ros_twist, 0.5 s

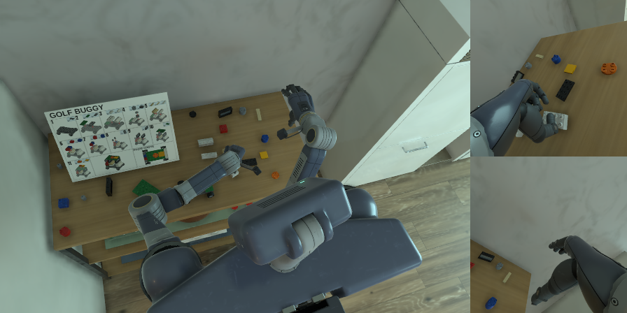R 522 -301 331, 49 -10 -87, 86 -9 50, 96, tips 15 -12 123, 21 106 124, 4 106 125, -13 107 122, -28 104 102. L 490 -126 54, -1 0 -100, -79 61 1, 10, tips 18 -29 107, 18 -65 108, 7 -43 74, -10 -40 66, -21 -39 59. Base. Camera -48 186 1268, 42 -23 -88, -34 -94 9

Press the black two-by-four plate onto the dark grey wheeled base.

right_twist: {linear: {x: 0.000, y: -0.001, z: 0.000}, angular: {x: 0.00, y: 0.00, z: 0.00}}
right_gripper: {position: 0.096}
right_thumb: {thumb_x: 0.000, thumb_y: 0.000, thumb_z: 0.000}
right_index: {index_x: 0.000, index_y: 0.000, index_z: 0.000}
right_middle: {middle_x: 0.000, middle_y: 0.000, middle_z: 0.000}
right_ring: {ring_x: 0.000, ring_y: 0.000, ring_z: 0.000}
right_little: {little_x: 0.000, little_y: 0.000, little_z: 0.000}
left_twist: {linear: {x: 0.032, y: -0.122, z: -0.054}, angular: {x: 0.01, y: -0.01, z: 0.94}}
left_gripper: {position: 0.011}
left_thumb: {thumb_x: 0.000, thumb_y: 0.000, thumb_z: 0.000}
left_index: {index_x: 0.000, index_y: 0.000, index_z: 0.000}
left_middle: {middle_x: 0.000, middle_y: 0.000, middle_z: 0.000}
left_ring: {ring_x: 0.000, ring_y: 0.000, ring_z: 0.000}
left_little: {little_x: 0.000, little_y: 0.000, little_z: 0.000}
cmd_vel: {linear: {x: 0.000, y: 0.000}, angular: {z: 0.000}}
